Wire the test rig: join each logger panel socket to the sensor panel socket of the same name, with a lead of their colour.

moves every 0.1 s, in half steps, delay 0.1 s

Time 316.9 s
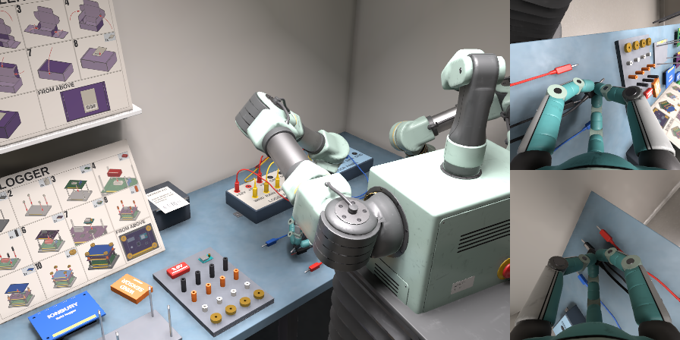C529 R631711621551575543443566452004t500494643i511503646m489503645e663634587 L528711540466575443462434436004t500507643i511497644m488497645e505627534

R496488500501506506500t500505498 L500488504507496497500
R487470506503516518500 L502470520518492494500i483502491
R471450517503528533500 L500452545530486493500m519503489
R453436530504536543500 L499440570539484491500t499500500m520503489
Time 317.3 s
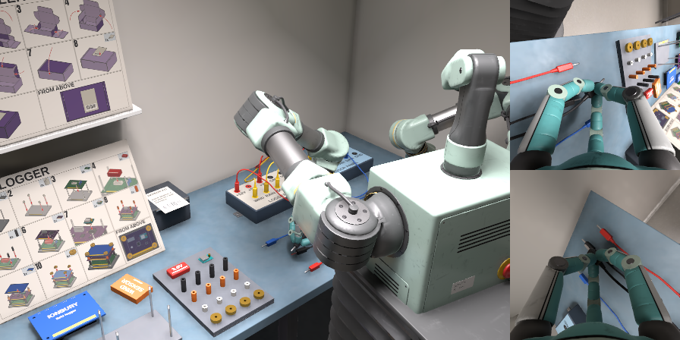C529 R630709621549576541439564454004t500494643i511503646m489504645e664633586 L529710542468577445462436433004t500507643i511497645m488497645e504625533

R431430547504540550500i482495490 L496434597545480488500m519503489
R411430560506544555500 L491432621549480486500i483501491
R392432572506546558500 L487432642552478485500
R378434579507548561500 L482434658554476484500t500501500
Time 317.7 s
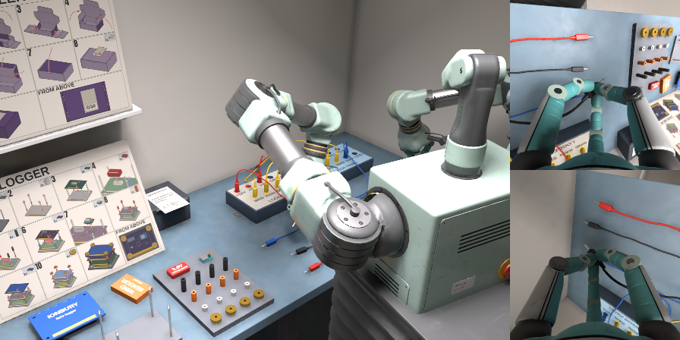C529 R617697630532589533412541476004t500495643i511503646m489504646e661628586 L529698561480592467468462413004t500507643i511496644m488497645e499616529

R371438587506550563500t500503498 L481440667556476485500
R367444589507550565500 L480446672559476485500t500501501
R369454586507552565500 L482456665559476485500m520503489
R374464582507552565500m518495490 L482466658559474485500
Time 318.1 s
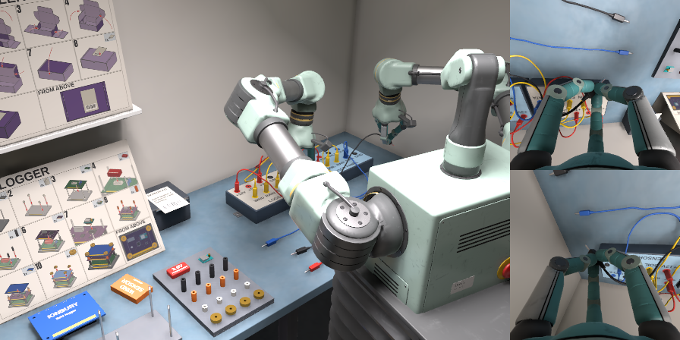C529 R597689644510595529400510502003t500495643i511503646m489503646e651627588 L526689588491599492478491403005t500507643i511496644m488497645e500617529

R386478573508552564500 L481478644559474485500
R398490566509550562500 L484492629559476485500
R414504555508548559500 L486504606556478485500
R430514544508546559500 L489516585553478486500
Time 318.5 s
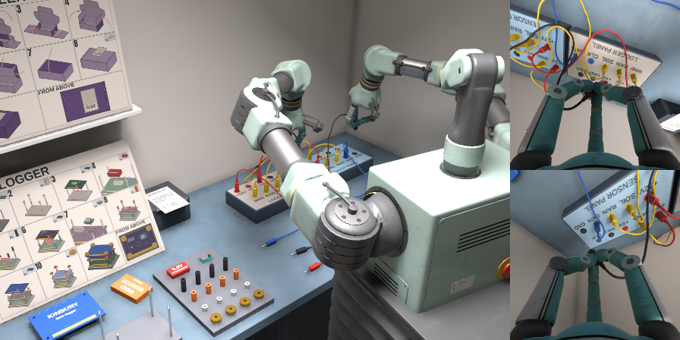C529 R573684659480592535412468536003t500495643i511503646m489503645e636633590 L523685618499595530496530405005t500508644i511496644m489497645e502625532

R447526533507544554500 L490526565551478487500
R463534522506540551500i481496489m518496490 L495538546547480489500
R474542512505532541500e513542501 L498544529539486491500
R482548506504524531500e511538502 L501550517530490493500
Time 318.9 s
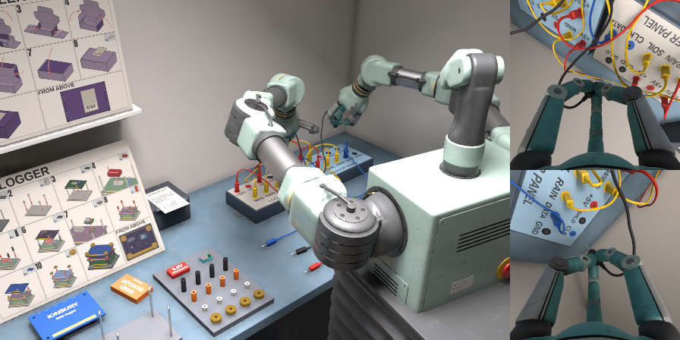C529 R564688666464583544436444553003t500495643i511503646m489503645e637638591 L521688630500585553510553416005t500508644i511496644m489497645e498629531

R490548501504516519500t500502499i482497490 L502550508519494496500e496536502
R495548497 L500550500
R498536496 L501538498
R499524494i481497490 L500522496501500498500
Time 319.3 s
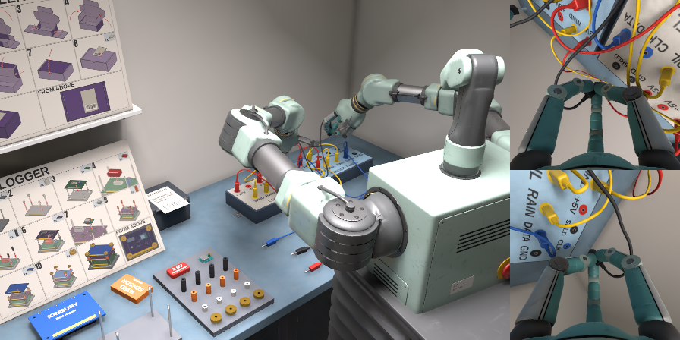C529 R561697667458576550452434558003t500495643i511503646m489503645e639644591 L521698633500576565515564425005t500508644i511496644m489497645e496635531

L500510496t500493496i486506493m516506492
hold
hold
Lm516506491
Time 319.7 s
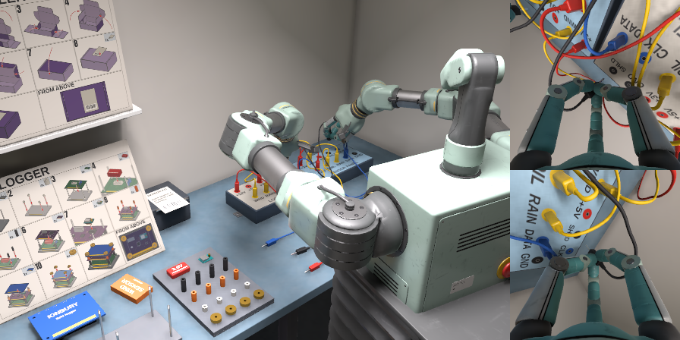C529 R561700667458576550452434558003t500495643i511503646m489503645e639645591 L521700633500576565516564425004t500506643i511497645m488497646e496637531

Rm518497490 Li485505492
hold
R499504494494500499500 L499506494
R499516494487500494500 L497522493501500503500
R498524492485500493500 L497532493
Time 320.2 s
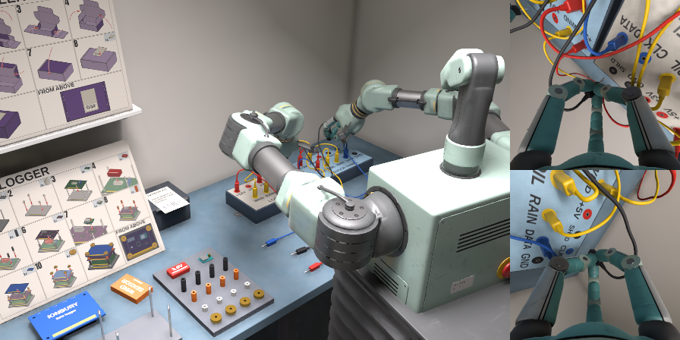C529 R561700667458576550451435558003t500495643i511503646m489504645e639645591 L521701633500576565516564425003t500506643i511497645m488497646e496637531

R498526492 L497532493
R500520493t500501499 L499524494
R500514496t500505497i483494491m517493491 L499516494
R500510496500500500500 L500512496
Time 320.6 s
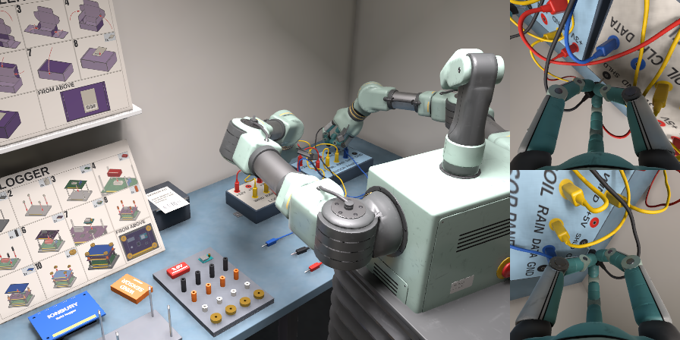C529 R561705666460580544450441563003t500495643i511503646m489504645e635647591 L521706633499576565515564425003t500505643i511497645m488497646e496640531

R500514496 L500512496
R500518496 L500518496
R500524496 L500522496
R499520494 L500522496
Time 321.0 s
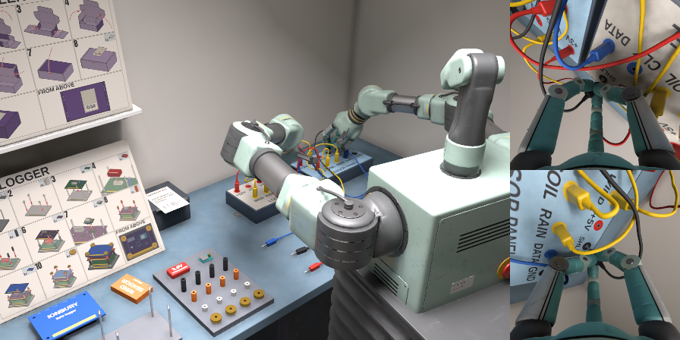C529 R561708667460580544450441563003t500496642i511502646m489503646e634649590 L521709633499576565515564425003t500505643i511497645m488497646e497642531

R499518494 Lt500495498
hold
R499508497
Lm517507491
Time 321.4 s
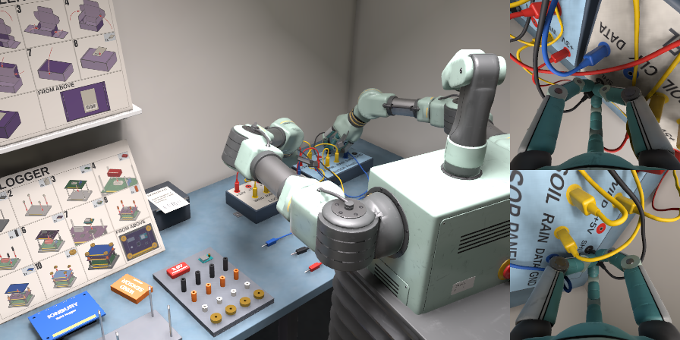C529 R561709666460580545450440562002t500496642i511503646m489503646e634650590 L521711633499576565515564425003t500504642i511497645m489496646e497644532

hold
R500506496t500511493i474489482m526489482 L499504497t500488493i476511484m525512482
R499500494t500519486i465484469m535483470 L500498496t500480486i467516472m535518470
R499498494t500516489i468485474m532485474 L500496496t500483488i469514476m532516474
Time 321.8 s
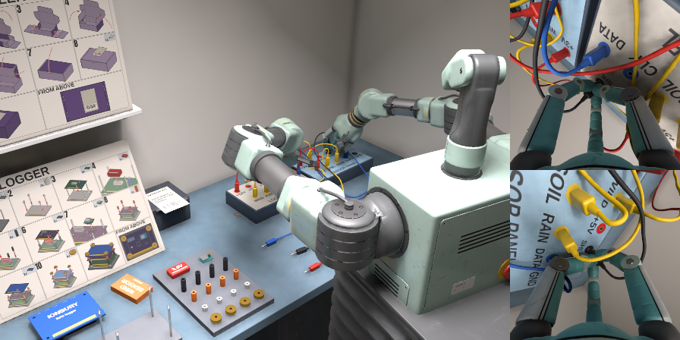C529 R561709666460580545450440562001t500497642i511502646m489503645e634651590 L521711633499576565515564425002t500504642i511497645m489496646e497644532

Rt500504497i481493487m519492487 Lt500495496i482507489m519508487
Rt500490504i498503499m502502499 Lt500510502i499497499m502498498
Rt500484505i505507501m495506501 Lt500515504i505493502m495494501
R499498494t500483505i505508501m495507501 Lt500516505i506492502m495493501
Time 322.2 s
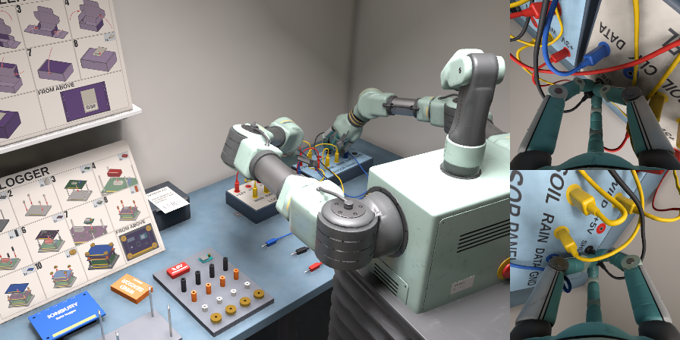C529 R561709666460580544450441563005t500494642i512503646m488503645e634650590 L521711633499576565515564425005t500507643i512497645m488496645e497643531

Rt500489503i505508501m496507501 Lt500513504i505493502m495494501
Rt500497501i503504501m498504501 Lt500509502i503497501m497497500
Rt500501500i501500500m500501500 Li500500501m499500500
R499488494502500501500m500499500 L500488496499500502500i499501500m501501500
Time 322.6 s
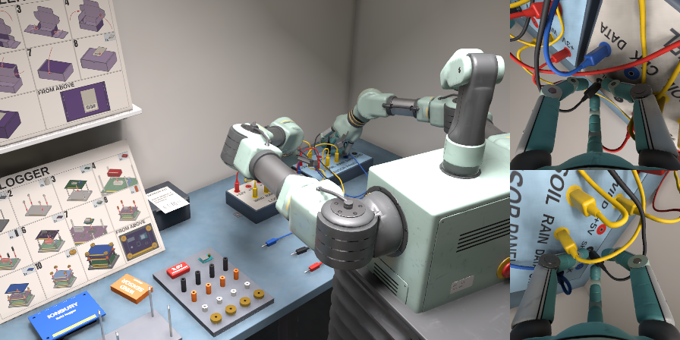C529 R561710666460580544450441563023t500480647i516511647m484510647e634650590 L521711633499576565515564425024t500520647i517490647m483490646e497643531

R500476496i499498500 L500474496500500504500t500503502
R499470497503500502500i499499500 L499464497499500506500t500499499i497502498m502501499
R501470498503500502500 L499462497t500488495i488507493m511506494
R501478498t500505500i496497500m504497500 L499474497500500504500t500480491i479513487m520512488
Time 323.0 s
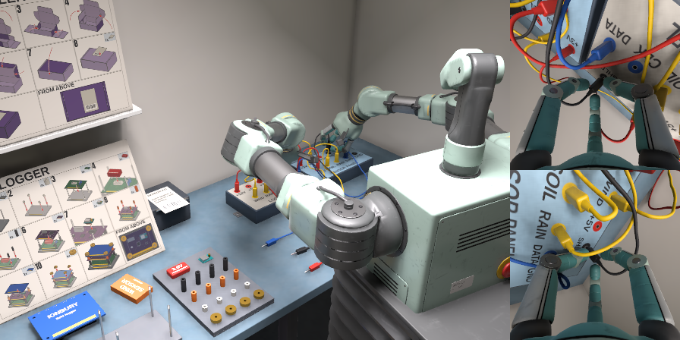C529 R561707666460580545450440562021t500482647i516509647m484510646e635649590 L521707633497577564513564424022t500522647i515491646m484491646e497641532

L499484497t500497501i499501502m501501502
Rt500505500i495497500 Lt500502503i507496505m494496505
Rt500505500i495498500m504498500 Lt500503504i509493505m492493505
Rt500505500i495498500m504498500 Lt500498501m494496502
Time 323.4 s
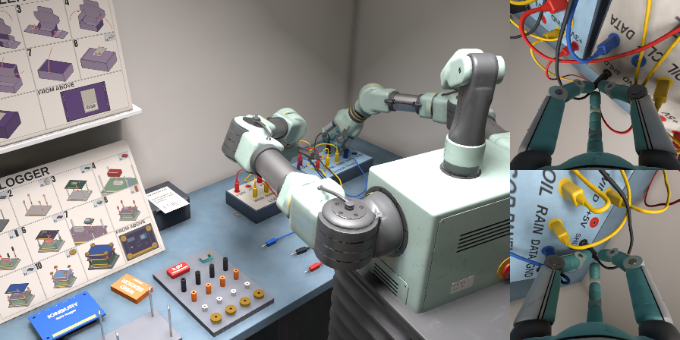C529 R561705667459579546450439562012t500486647i512506647m487507647e636648591 L521705633496577564512564424010t500515646i511494645m489494646e497639532

Rt500505500i495497500m504498500 Lt500496501
Rt500505500i495497500m505497500 Lt500495500
Rt500501499i498499499m501499499 Lt500495500
Rt500507496i491495494m509495495 Lt500495500
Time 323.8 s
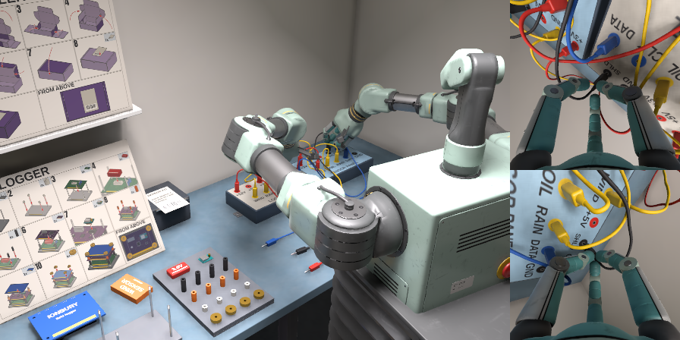C529 R561705667459579546450439562005t500491647i509505648m490506648e636648591 L521705633496577564512564424015t500510647i515491647m484491647e498639532

Rt500508496i489494494m510494494 Lt500495500
Rt500508497i489494494m511494495 Lt500495500
Lt500494500
Rt500505498i491495495m509496496 Lt500494500
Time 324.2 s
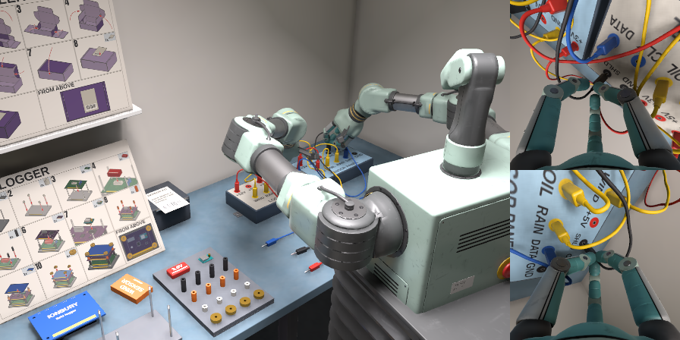C529 R561705666459579546450439562001t500493646i508504647m491504647e636648591 L521705633496577564512564424011t500505647i516491647m484491647e498639532

Lt500495496i492504496m508505496
hold
Lm507504497
Lt500497498i497502499
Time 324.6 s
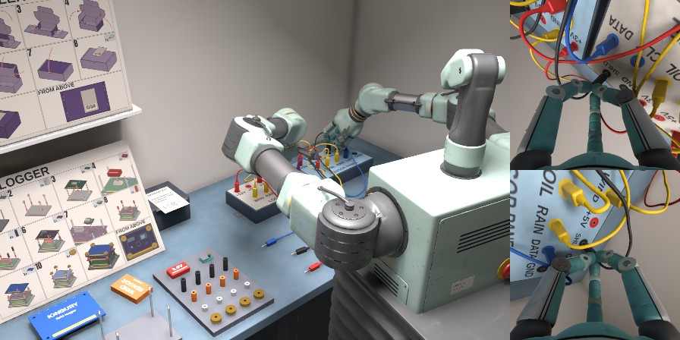C529 R561705666459579546450439562000t500494646i508503647m491505647e636648591 L521705633496577564512564424002t500503645i510494644m489494644e497639532

R499500497 L500500500t500499500i501500501m499499501
R500508496 L499506497t500503501i502499502m499499502
R501518494 L500516496t500503501i500500502m501500502e506512501
R504530490 L501528491i499501502e507514504
R505540492500500500500t500504498i490494494 L501536491i497502501m503502500e505522503
